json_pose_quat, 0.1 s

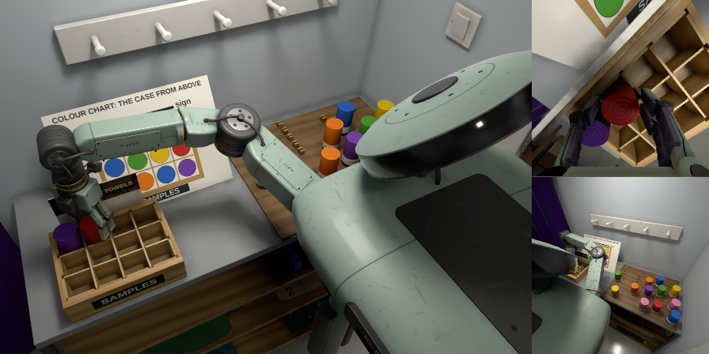R 590 477 890, 0 0 -100, -70 -72 0, 64. Base. Camera -128 406 1709, 60 -32 -73, -45 -89 2
{"arm": {"position": [0.590, 0.477, 0.890], "rotation": [0.001, 0.927, -0.375, 0.001], "gripper": 0.064}, "base": [0.000, 0.000, 0.000]}

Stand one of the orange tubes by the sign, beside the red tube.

{"arm": {"position": [0.590, 0.477, 0.912]}}
